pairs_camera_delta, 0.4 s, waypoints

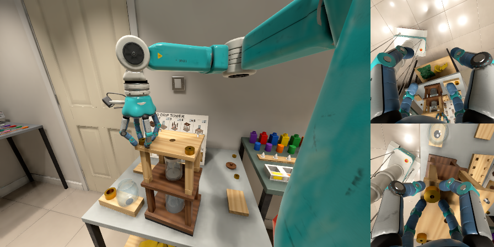R -120 46 356, -1 94 34, 79 -20 58, 34, tips 0 -24 123, 24 0 123, 0 24 123, -23 0 123. L -383 24 -192, 0 94 35, -98 6 -17, 77, tips 0 45 123, 45 0 123, 0 -46 123, -46 0 123. Base. Head -50 20. Camera 485, 0 -94 -34

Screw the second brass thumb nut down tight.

R: position x=-1 y=+0 z=+0 rotation rx=+0.4 ry=-52.5 rz=-19.1 grip=+1 thumb thumb_x=+0 thumb_y=+0 thumb_z=+0 index index_x=+0 index_y=+0 index_z=-1 middle middle_x=+0 middle_y=+0 middle_z=+0 ring ring_x=+0 ring_y=+0 ring_z=-1 | L: position x=+0 y=+0 z=+0 grip=+1 thumb thumb_x=+0 thumb_y=+1 thumb_z=+0 index index_x=+0 index_y=+0 index_z=+0 middle middle_x=+0 middle_y=-1 middle_z=+0 ring ring_x=+0 ring_y=+0 ring_z=+0 | base forward=+1 left=+0 turn_left=+0.0
